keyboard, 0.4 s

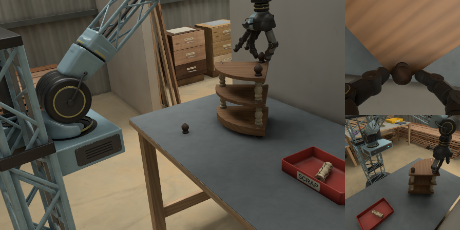R 332 390 1468, 0 100 0, -54 0 84, 41, tips 0 -34 176, 30 123 159, 0 31 177, -30 119 162. Base. Camera 684, -4 39 92, 99 10 0

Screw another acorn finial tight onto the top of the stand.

> s1 i1 q39 x6 thumb 0 5 0 index 0 -2 2 middle 0 -5 -1 ring 0 0 1
